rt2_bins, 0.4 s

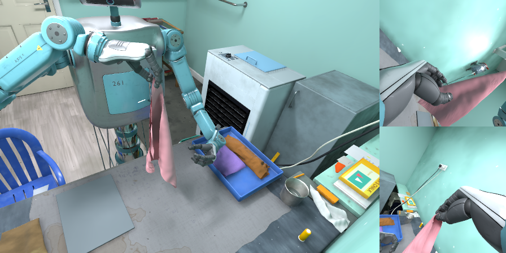R 492 -39 546, 23 53 -82, 62 57 54, 0, tips 15 41 125, 21 50 125, 3 45 124. L 500 110 217, -16 -89 42, -98 18 0, 29, tips 15 -25 124, 21 -69 126, 4 -68 125. Base. Camera 945 -253 814, -62 46 -64, 53 84 9

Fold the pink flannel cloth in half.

0 126 128 127 127 127 156 255 128 128 128 128 128 128 128 128 128 128 128 128 128 128 128 179 128 128 128 128 128 128 128 128 128 128 128 128
